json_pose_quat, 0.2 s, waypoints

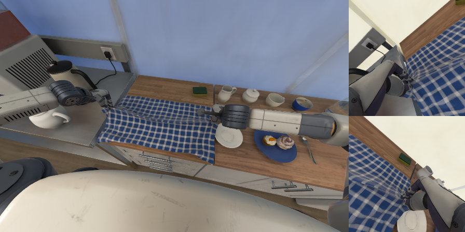R 455 -121 99, 0 0 -100, 100 0 0, 0, tips 15 39 125, 24 48 125, 6 51 126, -10 42 56, -22 41 51. L 453 432 97, 0 0 -100, -100 -1 0, 0, tips 16 -36 125, 26 -49 125, 6 -50 126, -10 -43 56, -22 -42 51. Base. Camera 120 12 590, 56 10 -83, 17 -98 0
{"right": {"position": [0.455, -0.121, 0.099], "rotation": [0.000, -0.707, -0.707, -0.001], "gripper": 0.000, "thumb": [0.015, 0.039, 0.125], "index": [0.024, 0.048, 0.125], "middle": [0.006, 0.051, 0.126], "ring": [-0.010, 0.042, 0.056], "little": [-0.022, 0.041, 0.051]}, "left": {"position": [0.453, 0.432, 0.097], "rotation": [0.001, -0.709, 0.705, 0.001], "gripper": 0.000, "thumb": [0.016, -0.036, 0.125], "index": [0.026, -0.049, 0.125], "middle": [0.006, -0.050, 0.126], "ring": [-0.010, -0.043, 0.056], "little": [-0.022, -0.042, 0.051]}, "base": [0.000, 0.000, 0.000]}

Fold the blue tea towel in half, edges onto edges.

{"right": {"position": [0.450, -0.122, 0.178], "rotation": [0.000, -0.726, -0.688, 0.000], "thumb": [0.019, 0.075, 0.108], "index": [0.018, 0.032, 0.118], "middle": [0.004, 0.034, 0.116], "ring": [-0.010, 0.043, 0.056], "little": [-0.021, 0.040, 0.052]}, "left": {"position": [0.436, 0.433, 0.176], "rotation": [-0.001, -0.693, 0.721, 0.001], "thumb": [0.019, -0.071, 0.108], "index": [0.017, -0.032, 0.117], "middle": [0.005, -0.033, 0.116], "little": [-0.021, -0.042, 0.051]}}
